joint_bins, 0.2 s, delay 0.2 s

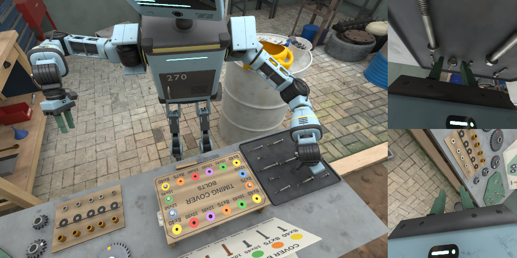R joints 100 110 -73 129 89 -71 120, 344 -498 267, 43 0 -90, 89 -16 42, 33. L joints 66 49 -53 72 -145 98 -65, 504 539 27, -11 52 -84, -98 -18 1, 40. Torso joints 463. Base. Camera 886 -35 838, -64 5 -77, 10 99 -2

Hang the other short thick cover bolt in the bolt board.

128 128 127 128 128 128 128 76 129 128 125 127 129 127 129 93 129 128 128 128
